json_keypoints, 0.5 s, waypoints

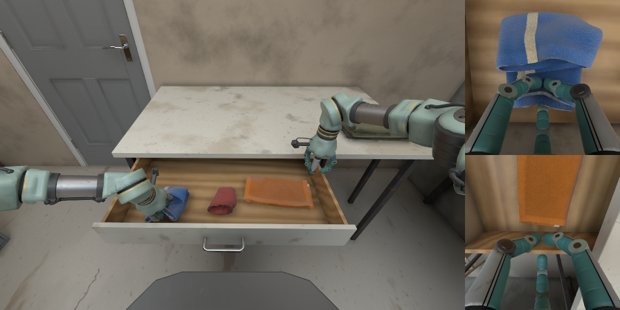R 619 -288 798, 0 1 -100, 87 -50 -1, 21, tips 0 -10 147, 9 5 147, -31 18 147. L 525 250 701, 37 0 -93, 47 -86 19, 10, tips 0 11 147, 10 -4 147, -15 -8 149. Base. Head 0 40. Camera 111 0 1296, 76 0 -65, 0 -100 0
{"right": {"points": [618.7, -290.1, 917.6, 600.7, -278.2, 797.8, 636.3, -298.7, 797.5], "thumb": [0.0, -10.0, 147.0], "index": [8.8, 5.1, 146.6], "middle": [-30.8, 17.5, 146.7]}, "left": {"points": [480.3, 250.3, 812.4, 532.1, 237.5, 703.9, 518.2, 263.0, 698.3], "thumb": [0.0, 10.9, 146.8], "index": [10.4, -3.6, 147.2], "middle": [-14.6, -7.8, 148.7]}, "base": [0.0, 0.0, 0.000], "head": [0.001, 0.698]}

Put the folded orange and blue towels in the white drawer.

{"right": {"points": [615.9, -286.9, 938.8, 597.8, -276.6, 818.9, 633.2, -297.0, 818.7], "thumb": [0.0, -9.8, 147.0], "index": [9.3, 5.3, 146.9], "middle": [-31.0, 17.7, 146.7]}, "left": {"points": [562.4, 249.5, 991.4, 599.3, 240.6, 877.1, 589.5, 257.9, 874.4], "thumb": [0.0, 9.9, 146.6], "index": [9.0, -5.2, 146.9], "middle": [-1.1, -0.6, 141.6]}, "base": [-0.1, 0.0, 0.000], "head": [0.004, 0.699]}
